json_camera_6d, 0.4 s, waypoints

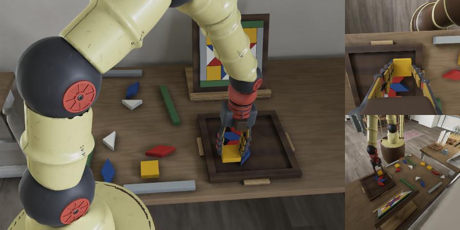R 182 104 1038, -1 72 70, -100 5 -6, 54. Base. Camera 870, 0 -72 -70
{"arm": {"position": [0.182, 0.104, 1.038], "rotation": [0.079, 0.693, -0.716, -0.997, 0.049, -0.062], "gripper": 0.054}, "base": [0.000, 0.000, 0.000]}

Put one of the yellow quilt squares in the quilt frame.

{"arm": {"position": [0.184, 0.114, 1.049], "rotation": [0.079, 0.693, -0.716, -0.997, 0.048, -0.063], "gripper": 0.048}, "base": [0.000, 0.000, 0.000]}
